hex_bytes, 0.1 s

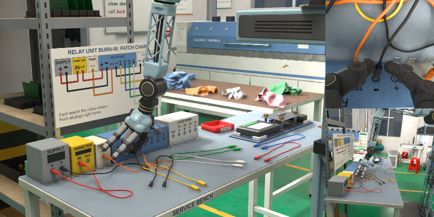R -131 515 1636, -33 93 18, -65 -9 -75, 14, tips 0 -20 176, 30 122 159, 0 17 178, -30 122 159. Base. Camera 571, 0 21 98, 100 1 0

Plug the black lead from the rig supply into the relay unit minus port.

800800800800800800F3A8008228008008008008007DD7FF8007F480C800800800
